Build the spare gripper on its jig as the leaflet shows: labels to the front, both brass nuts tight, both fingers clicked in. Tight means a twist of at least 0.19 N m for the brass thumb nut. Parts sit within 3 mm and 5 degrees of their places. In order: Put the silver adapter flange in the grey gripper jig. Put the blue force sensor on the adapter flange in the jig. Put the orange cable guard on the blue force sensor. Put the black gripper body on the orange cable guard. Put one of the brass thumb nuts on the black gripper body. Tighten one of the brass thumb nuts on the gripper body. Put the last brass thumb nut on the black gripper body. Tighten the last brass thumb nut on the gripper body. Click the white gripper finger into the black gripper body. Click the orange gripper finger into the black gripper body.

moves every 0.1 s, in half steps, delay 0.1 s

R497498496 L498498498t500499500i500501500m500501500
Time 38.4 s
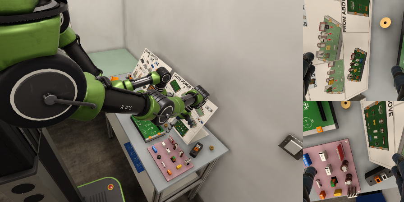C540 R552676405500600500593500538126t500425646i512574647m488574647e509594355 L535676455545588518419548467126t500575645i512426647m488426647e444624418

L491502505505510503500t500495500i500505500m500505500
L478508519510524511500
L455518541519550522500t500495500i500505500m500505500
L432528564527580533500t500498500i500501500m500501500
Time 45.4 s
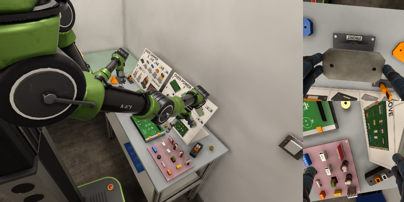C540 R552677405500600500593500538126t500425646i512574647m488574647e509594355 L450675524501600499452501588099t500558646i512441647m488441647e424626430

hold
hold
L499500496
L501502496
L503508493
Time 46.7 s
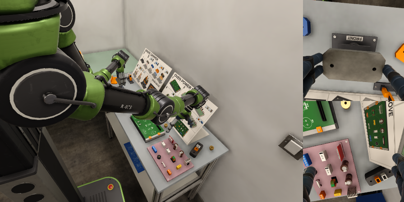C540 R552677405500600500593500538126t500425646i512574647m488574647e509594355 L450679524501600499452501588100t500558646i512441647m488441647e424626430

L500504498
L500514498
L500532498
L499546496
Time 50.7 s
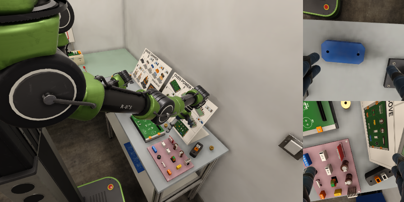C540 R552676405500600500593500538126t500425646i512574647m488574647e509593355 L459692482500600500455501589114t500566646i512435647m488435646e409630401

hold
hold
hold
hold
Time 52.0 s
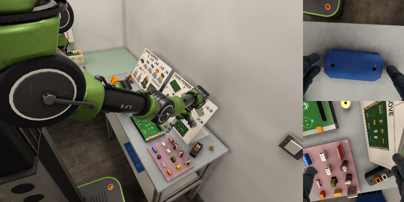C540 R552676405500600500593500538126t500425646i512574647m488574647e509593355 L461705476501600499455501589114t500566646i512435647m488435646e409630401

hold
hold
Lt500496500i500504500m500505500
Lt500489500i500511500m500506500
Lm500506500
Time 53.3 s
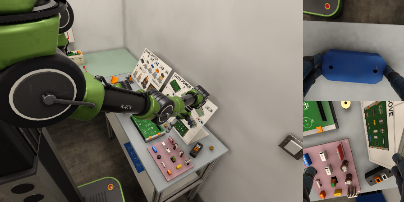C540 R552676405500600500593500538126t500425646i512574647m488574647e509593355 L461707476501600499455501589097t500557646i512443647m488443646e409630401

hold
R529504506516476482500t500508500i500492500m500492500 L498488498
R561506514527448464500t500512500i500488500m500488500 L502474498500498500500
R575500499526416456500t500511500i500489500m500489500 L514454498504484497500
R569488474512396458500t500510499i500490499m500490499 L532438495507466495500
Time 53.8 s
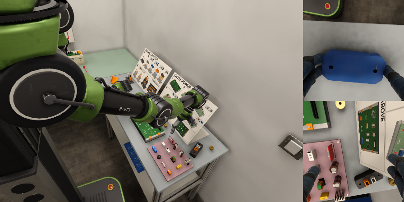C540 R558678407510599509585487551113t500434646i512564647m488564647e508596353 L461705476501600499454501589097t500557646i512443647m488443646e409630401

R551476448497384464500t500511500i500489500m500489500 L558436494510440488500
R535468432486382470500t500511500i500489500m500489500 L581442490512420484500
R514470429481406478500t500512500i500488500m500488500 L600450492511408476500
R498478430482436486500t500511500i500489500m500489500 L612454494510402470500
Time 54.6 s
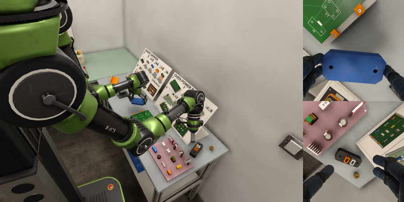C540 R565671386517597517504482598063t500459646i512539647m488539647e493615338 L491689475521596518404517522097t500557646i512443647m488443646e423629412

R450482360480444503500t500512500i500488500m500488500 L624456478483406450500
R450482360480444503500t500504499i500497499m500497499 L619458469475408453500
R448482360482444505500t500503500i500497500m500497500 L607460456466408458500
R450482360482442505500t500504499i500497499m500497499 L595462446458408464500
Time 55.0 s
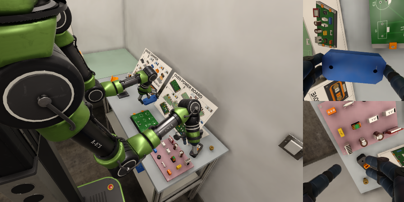C540 R557668364511599512473492596041t500470645i512529647m488529647e480624323 L511682472535590525414542470097t500557646i512443647m488443646e432627417

R450480362483442506500t500509498i500493499m500493499 L573464433452408475500
R450480362483442506500t500501500i500499500m500499500 L552468424447408485500
R450480364485442508500t500505499i500496499m500496499 L527472417445408500500
R451482368487444508500t500497501i500501501m500501501 L508476416447408510500
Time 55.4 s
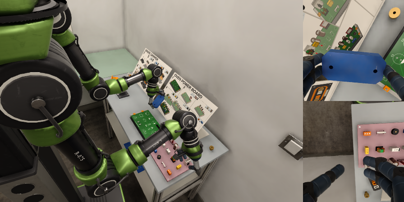C540 R549665341505600506444498583033t500475645i512525646m488525646e466629311 L523677462535591521449537423097t500557646i512443647m488443646e438626420

R460484391489452508500 L498478415452408519500
R468488418493464505500 L492480418457408524500
R481492452 L489482423464406527500
L490484431472408530500
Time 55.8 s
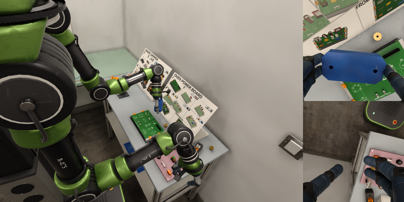C540 R543663324500600501425499566035t500473645i512526647m488526647e454630303 L523674448518598510493511401097t500557646i512443647m488443646e439625420

R497498492498496500500 L490486443480424527500
R498500498 L492490457487444520500
L492494475492466511500
L496494486
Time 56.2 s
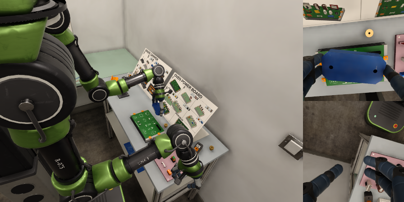C540 R543663322500600500423500564036t500473645i512526647m488526647e452630302 L522672439501600502533502406097t500557646i512443647m488443646e438626418

hold
hold
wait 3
L498498500
R498498498 L496498503
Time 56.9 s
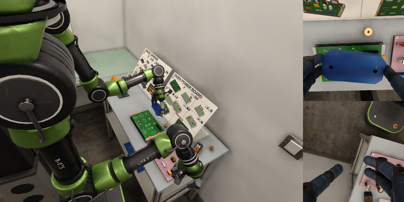C540 R543663322500600500423500564036t500473645i512526647m488526647e452630302 L522672438500600501537501407097t500557646i512443647m488443646e438626417

hold
hold
R496498499
hold
hold
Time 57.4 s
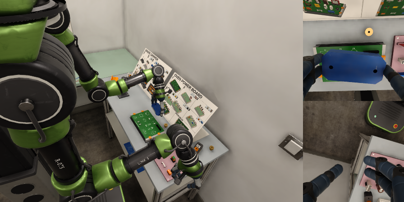C540 R543663322500600500423500564036t500473645i512526647m488526647e452630302 L521672439500600501537501407097t500557646i512443647m488443646e438626417

L498498498
B499502500
B498509502
B496518504
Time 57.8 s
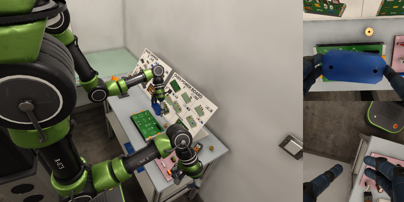C540 R542663323500600500423500564036t500473645i512526647m488526647e452630302 L521672439499600501537501407097t500557646i512443647m488443646e437626417

L495498505500500500500 B493528505
B491538507
R493496507 B489546509
B487552510
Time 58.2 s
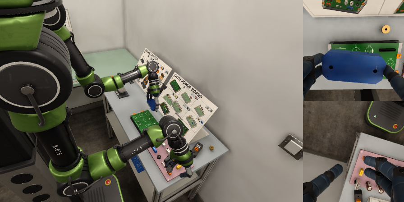C540 R535663336500600500422499562036t500473645i512526647m488526647e446630312 L512672452499600502539502408097t500557646i512443647m488443646e430626427

B486557511
B485562512
B484565513
B484566513
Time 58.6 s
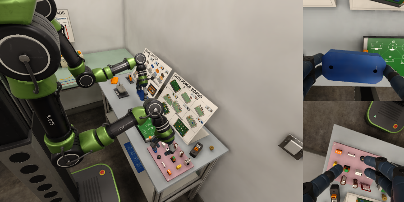C540 R520663361500600500420500560036t500473645i512526647m488526647e432630333 L493672476499600501542502409097t500557646i512443647m488443646e412626447

B484565512
B484563512
B485560512
B487555511
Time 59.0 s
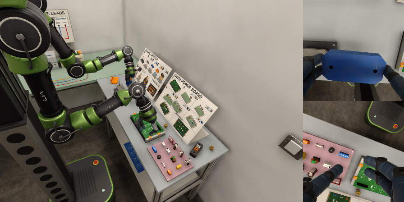C540 R502663388500600500417500556036t500473645i512526647m488526647e416630357 L470672502499600501545501411097t500557646i512443647m488443646e392626470

B488549509
B490542508
B492533507
B494524505
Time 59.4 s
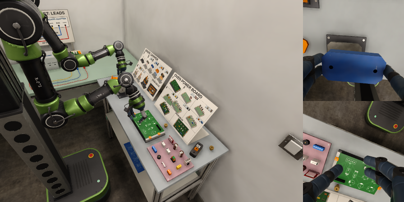C540 R490663406500600500416500554036t500473645i512526647m488526647e402630375 L456672519499600501548501412097t500557646i512443647m488443646e375626487

B497514503
hold
hold
L503506492 B500500500
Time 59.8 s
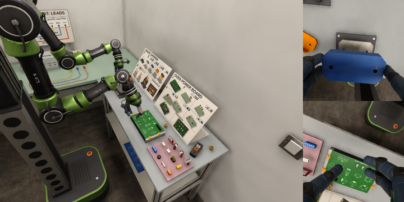C540 R485663412500600500416500554036t500473645i512526647m488526647e398630380 L450672525499600501549501413097t500557646i512443647m488443646e370626493

L501516494500498500500
L497524494
L497526494
L497518494
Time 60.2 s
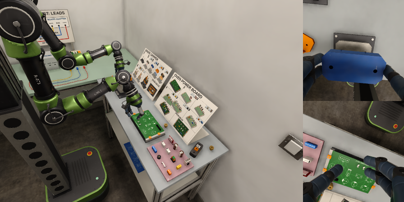C540 R486663412500600500416500554036t500473645i512526647m488526647e398630380 L451675524499600501549501413097t500557646i512443647m488443646e370626493

hold
hold
hold
hold
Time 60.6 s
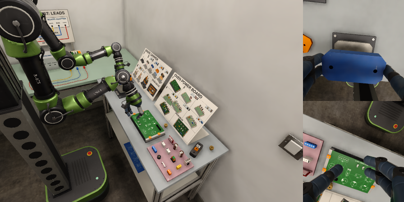C540 R486663412500600500416500554036t500473645i512526647m488526647e398630381 L451677523499600501549501413097t500557646i512443647m488443646e369626492

L498498500
hold
L496500503500498498500
L494502503
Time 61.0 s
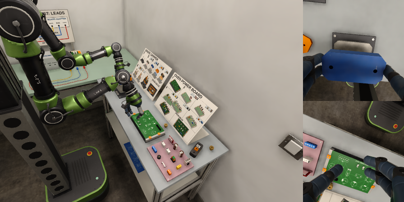C540 R486663412500600500416500554036t500473645i512526647m488526647e398630380 L451677523499600501549501413097t500557646i512443647m488443646e369626492

L494504503
L496506503
L498508500
L498506500
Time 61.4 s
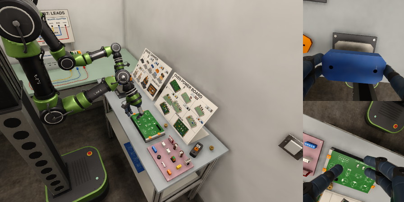C540 R486663412500600500416500554036t500473645i512526647m488526647e398630380 L450678524500600501550501413097t500557646i512443647m488443646e369626492

L498504498
L498502498
hold
hold
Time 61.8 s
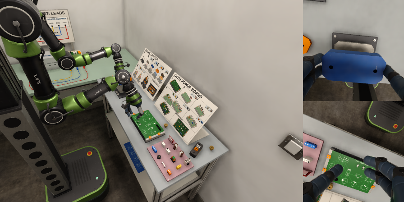C540 R486663412500600500416500554036t500473645i512526647m488526647e398630380 L450679524500600501550501413097t500557646i512443647m488443646e369626492

hold
L498508498
L498520498
L498540498
L498556500
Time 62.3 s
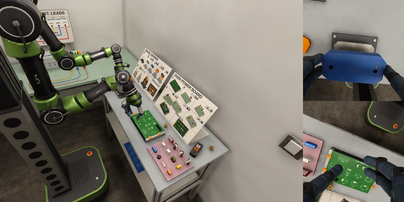C540 R486663412500600500416500554036t500473645i512526647m488526647e398630380 L450680524500600501550501413097t500557646i512443647m488443646e368627492

L498564500
L498562500
L498546498
L498530498t500488501i500510501m500508501
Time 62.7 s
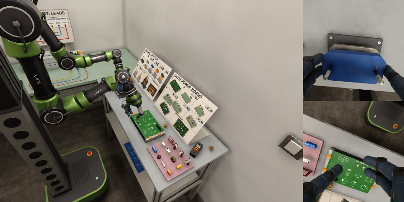C540 R486663412500600500416500554036t500473645i512526647m488526647e398630380 L450690524500600501550501413097t500557646i512443647m488443646e369626492

Lt500496500i500503500m500503500
Lt500501500i500499500m500499500
Lt500502500i500498500m500498500
Lt500503500i500497500m500497500
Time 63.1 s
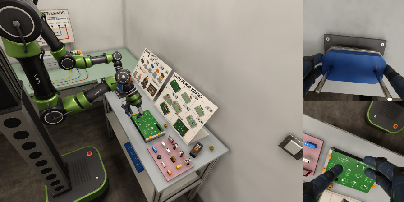C540 R486663412500600500416500554036t500473645i512526647m488526647e398630380 L450694524500600501550501413099t500558645i512442647m488442646e369626492

Lt500504500i500496500m500496500
Lt500507500i500494500m500494500
hold
hold
Lt500501500
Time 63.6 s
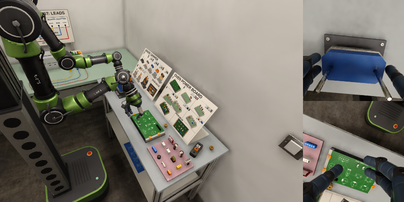C540 R486663412500600500416500554036t500473645i512526647m488526647e398630380 L450694524500600501550501413112t500565645i512436647m488436646e369626492

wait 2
L500486498
L500468498
L498440498
L496416501
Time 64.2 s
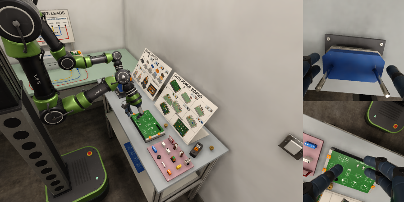C540 R486663412500600500416500554036t500473645i512526647m488526647e398630380 L450692524500600501550501413114t500566645i512435647m488435646e369626492

L493400509500504500500
L489396524500508498500t500503500i500497500m500497500
L492414556505516493500
L495436590510522486500t500502500
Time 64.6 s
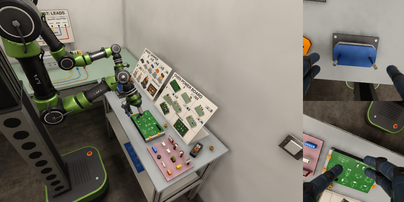C540 R486663412500600500416500554036t500473645i512526647m488526647e398630380 L450678525501600501549501413115t500567645i512434647m488434646e368626492

L490466617514528484500
L482488630516532484500
L475500635518534487500
L471504633521534489500
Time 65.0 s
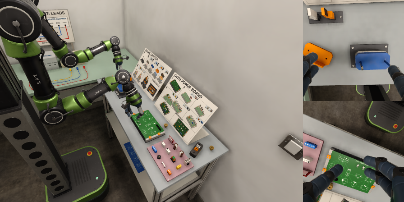C540 R486663412500600500416500554036t500473645i512526647m488526647e398630380 L448670542509599507536503407120t500569645i512432647m488432646e371625499

L466508630519534493500
L461512623518532497500
L454526604513530504500
L451540580505524509500
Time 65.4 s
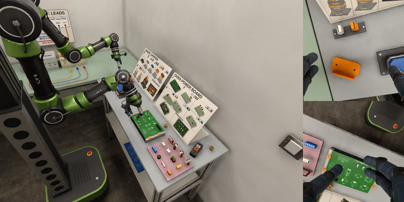C540 R486663412500600500416500554036t500473645i512526647m488526647e398630380 L444672561516598514520510403120t500569645i512432647m488432646e374621508

L454550547500518512500
L458552518494512513500
L463552495490506514500
L465552481486504516500
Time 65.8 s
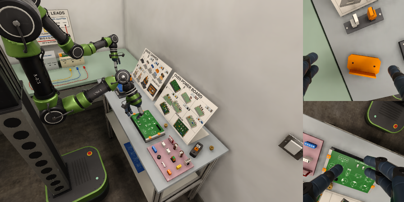C540 R486663412500600500416500554036t500473645i512526647m488526647e398630380 L436679574513598514506513401120t500569645i512432647m488432646e375618515

L470552472486502516500
L471550470486500514500
L476552473488500512500
L481552478489500510500
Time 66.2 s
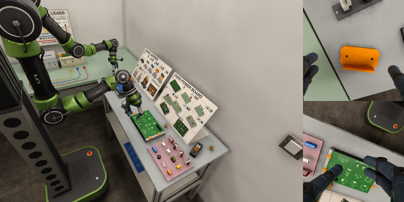C540 R486663412500600500416500554036t500473645i512526647m488526647e398630380 L431688570504600506503506400120t500569645i512432647m488432646e376617517

L488546488
L495534493
L497520496
hold
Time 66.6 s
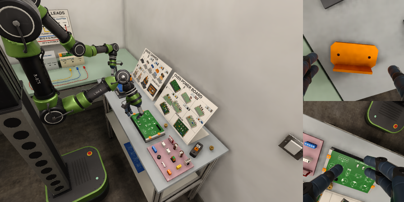C540 R486663412500600500416500554036t500473645i512526647m488526647e398630380 L428696568500600501503501400120t500569645i512432647m488432646e378615519

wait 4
L500498498
hold
hold
L499504496
L500514498
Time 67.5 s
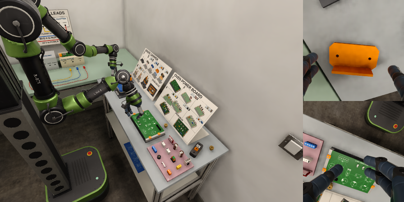C540 R486663412500600500416500554036t500473645i512526647m488526647e398630380 L428697568500600501503501400120t500569645i512432647m488432646e378615519

L500528498
L500538500
L500540498
L500536500
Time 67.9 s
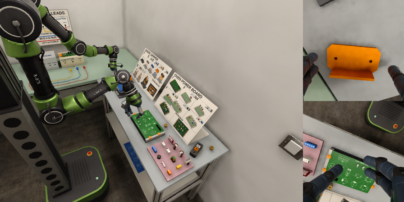C540 R486663412500600500416500554036t500473645i512526647m488526647e398630380 L429701568500600501503501400120t500569645i512432647m488432646e379614521

L500526498
L500516498
hold
hold
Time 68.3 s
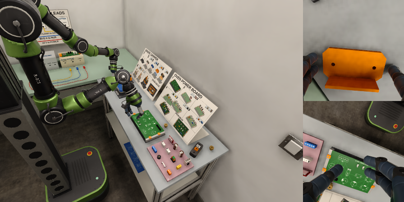C540 R486663412500600500416500554036t500473645i512526647m488526647e398630380 L429707568500600501503501400120t500569645i512432647m488432646e382611524

L498500498
Lt500495500i500504500m500505500
Lt500489500i500511500m500511500
Lt500495501i500503501m500503501
Lt500492502i500506501m500506501
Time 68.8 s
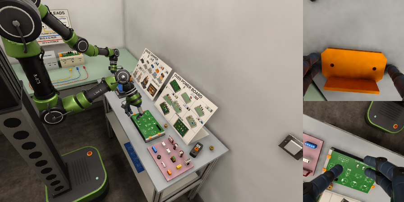C540 R486663412500600500416500554036t500473645i512526647m488526647e398630380 L429707568500600501503501400112t500565645i512435647m488436646e382611524

Lt500493501i500505501m500506501
Lt500492501
hold
Li500505501
Lt500493501
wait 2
L498488498
L498474498
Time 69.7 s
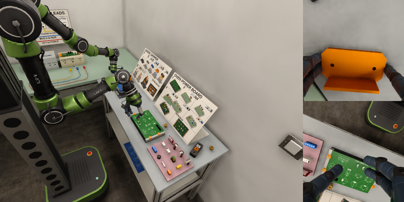C540 R486663412500600500416500554036t500473645i512526647m488526647e398630380 L429707568500600501503501400104t500561646i512439647m488439647e382611524

L498450498
L500430498
L502416502504500497500
L507414505505500495500
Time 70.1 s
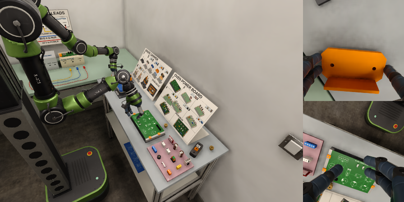C540 R486663412500600500416500554036t500473645i512526647m488526647e398630380 L429701568500600501503501400104t500561646i512439647m488439647e379614520

L518418516511504490500
L532424526516508486500
L543432530523516480500
L551436531527524480500
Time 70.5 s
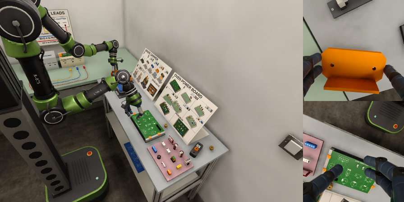C540 R486663412500600500416500554036t500473645i512526647m488526647e398630380 L431688570505600506501506400104t500561646i512439647m488439647e377617517

L564438523533542479500
L575440516538560482500
L580448497541580488500
L578458481544590496500
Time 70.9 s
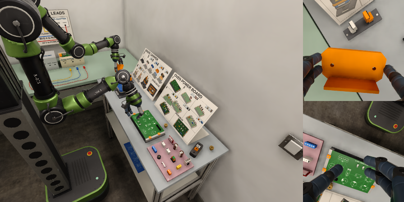C540 R486663412500600500416500554036t500473645i512526647m488526647e398630380 L442678575519596521483524404104t500561646i512439647m488439647e378617515

L571470462541598504500
L563480449538600511500
L551486434535600517500
L540490426532600524500
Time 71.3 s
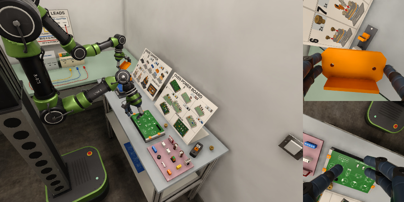C540 R486663412500600500416500554036t500473645i512526647m488526647e398630380 L454672572532590529439543433104t500561646i512439647m488439647e382617510

L526494415528600528500
L518494411525602533500
L504498402519602536500
L490500398514600538500
